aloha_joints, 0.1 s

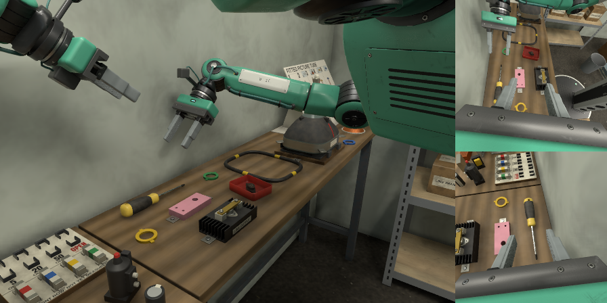R joints 49 -2 -46 65 -107 80 -68, 622 159 144, -19 68 -71, 94 33 8, 52. L joints 77 85 -83 116 132 -58 -64, 474 322 306, 10 -76 -64, -98 -17 5, 48. Torso joints 684. Camera -116 492 414, 78 -51 -35, -55 -83 0
[1.349, 1.490, -1.452, 2.019, 2.297, -1.020, -1.116, 0.44, 0.859, -0.026, -0.807, 1.131, -1.875, 1.394, -1.187, 0.47, 0.684]

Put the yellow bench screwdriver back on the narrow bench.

done
